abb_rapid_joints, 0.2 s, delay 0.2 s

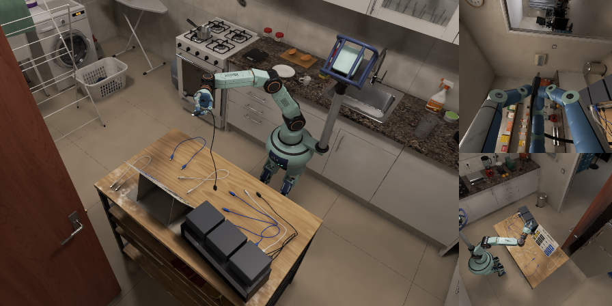R joints 38 23 63 97 70 112, 647 -182 629, 84 54 4, -20 37 -91, 6, tips 0 -14 146, 9 6 145, -3 8 143. Torso joints 291. Base. Camera 1499 601 1574, -57 -40 -72, -62 78 6
MoveAbsJ [37.5,22.5,63.3,96.9,70.1,112.4], vmax, fine, tool0;
g_MoveTo 5.8;
Set_thumb [0.0,-13.6,146.4];
Set_index [8.6,6.3,144.5];
Set_middle [-2.6,8.0,142.8];
Set_torso [290.8];
Set_base [0.0,0.0,0.0];

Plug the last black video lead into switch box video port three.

MoveAbsJ [35.8,21.3,70.7,104.0,69.3,99.4], vmax, fine, tool0;
g_MoveTo 0.0;
Set_thumb [0.0,4.4,136.4];
Set_index [-8.4,-4.7,132.5];
Set_middle [8.4,-5.0,132.8];
Set_base [0.1,0.0,0.0];
